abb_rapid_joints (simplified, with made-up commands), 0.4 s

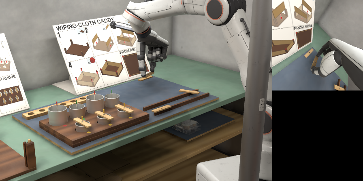R joints -22 28 78 -61 79 62, 727 135 874, 0 0 -100, 65 -76 0, 34, tips 21 28 176, 22 104 178, 9 62 92, -14 59 82, -31 58 74. Torso joints 322. Base. Camera -908 773 1413, 89 -32 -34, -34 -94 -1
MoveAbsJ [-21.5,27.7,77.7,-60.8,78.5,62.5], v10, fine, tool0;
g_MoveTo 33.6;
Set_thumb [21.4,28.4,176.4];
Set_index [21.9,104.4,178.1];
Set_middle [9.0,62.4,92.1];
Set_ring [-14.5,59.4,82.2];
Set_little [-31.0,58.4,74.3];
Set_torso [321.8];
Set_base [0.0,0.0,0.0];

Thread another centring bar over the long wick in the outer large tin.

MoveAbsJ [-27.9,19.8,86.3,-57.8,72.2,58.4], v300, fine, tool0;
g_MoveTo 18.4;
Set_thumb [22.2,34.5,175.7];
Set_index [21.9,98.9,177.2];
Set_middle [9.0,61.8,92.6];
Set_ring [-14.7,59.7,82.2];
Set_little [-30.4,58.5,74.6];
